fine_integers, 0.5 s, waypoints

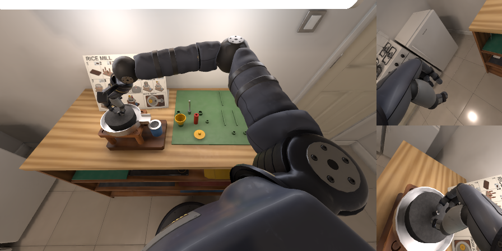R 583 -4 177, 4 3 -100, 75 65 5, 11, tips 15 29 124, 15 65 125, 7 43 70, -10 41 62, -21 39 56. L 301 501 199, 0 -1 -100, -88 -48 0, 10, tips 15 -29 124, 15 -64 126, 7 -44 74, -10 -40 66, -21 -40 60. Base. Head -34 52. Camera 113 -42 553, 52 -35 -78, -56 -83 0
58259,-418,17718,12929,28298,644,1058,1547,2878,12380,1508,6525,12534,663,4346,7014,-994,4107,6249,-2149,3946,5620,30053,50068,19887,26941,-16058,97,989,1473,-2925,12416,1508,-6441,12578,669,-4388,7365,-987,-4019,6635,-2119,-3954,5965,0,0,0,-5890,8998

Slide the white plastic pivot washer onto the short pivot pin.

58258,-409,20011,12929,28296,647,1059,1557,2848,12385,1471,6510,12532,569,4330,7371,-990,4012,6549,-2061,3876,5885,30053,50072,19885,26942,-16060,97,1009,1457,-2912,12417,1572,-6401,12577,665,-4392,7378,-992,-4018,6644,-2087,-3961,5892,1,0,3,-5887,8995
